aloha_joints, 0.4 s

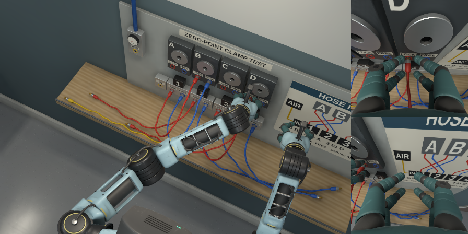R joints 52 3 -3 99 9 -92 90, 665 -207 325, 84 11 -53, 13 -99 0, 17, tips 19 -17 131, 19 17 131, -19 17 131, -19 -17 131. L joints 83 -11 -49 47 16 -78 135, 720 -27 293, 78 2 -63, 3 -100 0, 17, tips 19 16 131, 19 -16 131, -19 -17 131, -19 17 131. Torso joints 710. Base. Camera -163 -157 1559, 48 22 -85, 44 -90 2
[1.447, -0.193, -0.848, 0.820, 0.285, -1.359, 2.353, 0.15, 0.019, 0.016, 0.131, 0.019, -0.016, 0.131, -0.019, -0.017, 0.131, -0.019, 0.017, 0.131, 0.907, 0.053, -0.060, 1.729, 0.153, -1.614, 1.575, 0.15, 0.019, -0.017, 0.131, 0.019, 0.017, 0.131, -0.019, 0.017, 0.131, -0.019, -0.017, 0.131, 0.710, 0.000, 0.000, 0.000]

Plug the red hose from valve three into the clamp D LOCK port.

[1.313, -0.065, -0.907, 1.126, 0.180, -1.340, 2.426, 0.15, 0.019, 0.016, 0.132, 0.019, -0.016, 0.131, -0.019, -0.016, 0.131, -0.019, 0.017, 0.131, 0.907, 0.053, -0.059, 1.730, 0.154, -1.614, 1.575, 0.15, 0.019, -0.017, 0.131, 0.019, 0.017, 0.131, -0.019, 0.017, 0.131, -0.019, -0.016, 0.131, 0.710, 0.000, 0.000, 0.000]
